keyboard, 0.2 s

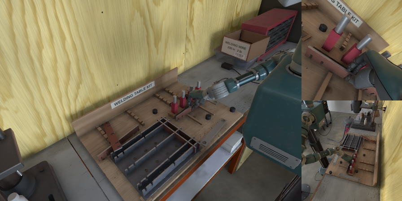R 196 698 814, -11 98 14, -64 -18 75, 1, tips 15 39 124, 24 55 126, 6 55 125, -10 42 57, -20 38 54. Base. Camera 749, -4 62 79, 100 6 0

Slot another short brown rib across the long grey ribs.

> a1 r19 x1
